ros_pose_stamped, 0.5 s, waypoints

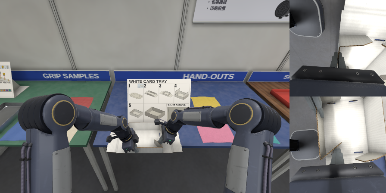R 517 -87 831, 0 38 -93, 100 0 0, 0. L 470 46 834, 0 -34 -94, 100 0 0, 2. Base. Camera 60 0 1511, 80 0 -61, 0 -100 0
right_pose: {position: {x: 0.5171, y: -0.0867, z: 0.8308}, orientation: {x: -0.696, y: -0.692, z: -0.136, w: 0.136}}
right_gripper: {position: 0.0000}
left_pose: {position: {x: 0.4697, y: 0.0460, z: 0.8337}, orientation: {x: 0.696, y: 0.697, z: -0.124, w: 0.124}}
left_gripper: {position: 0.0021}
base: {forward: 0.0000, left: 0.0000, turn_left: 0.000}

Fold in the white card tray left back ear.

right_pose: {position: {x: 0.5110, y: -0.0748, z: 0.8305}, orientation: {x: -0.695, y: -0.692, z: -0.136, w: 0.136}}
left_pose: {position: {x: 0.4695, y: 0.0455, z: 0.8337}, orientation: {x: 0.696, y: 0.696, z: -0.125, w: 0.122}}
left_gripper: {position: 0.0000}
